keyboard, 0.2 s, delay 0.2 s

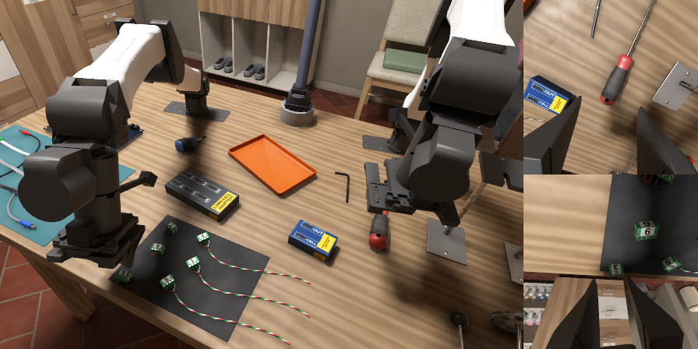R -217 445 276, -7 92 -38, 100 4 -8, 39. L 247 375 373, 1 100 7, 98 1 -18, 75. Camera 481, 3 67 75, 100 -5 0

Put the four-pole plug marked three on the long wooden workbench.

R> d2 f4 s6 k1 e1 x4
